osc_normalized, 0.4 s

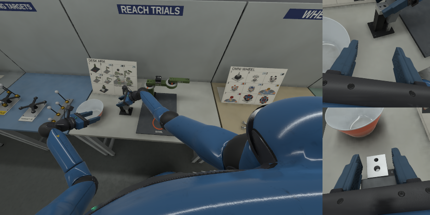R 720 88 112, 34 79 -51, 92 -40 0, 53. L 608 247 172, 50 -65 -57, -79 -61 0, 63. Base. Camera 99 -24 811, 55 -19 -82, -33 -94 0

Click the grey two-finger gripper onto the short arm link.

[-0.002, 0.001, 0.001, 0.004, 0.001, 0.002, 1.00, 0.000, 0.000, 0.000, 0.000, 0.000, 0.000, -0.33, 0.000, 0.000, 0.000]
